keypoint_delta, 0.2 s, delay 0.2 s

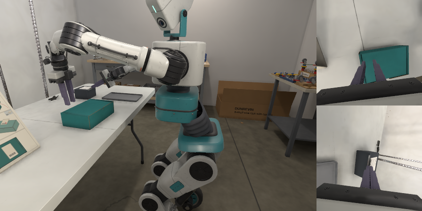R -490 327 1337, -86 48 19, -47 -88 10, 0. L -443 288 861, 3 99 14, 25 -14 96, 28. Base. Camera 1157, 1 33 94, 100 -2 0

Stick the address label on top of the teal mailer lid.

R493467501500501500504509499 L500500500 B500500500
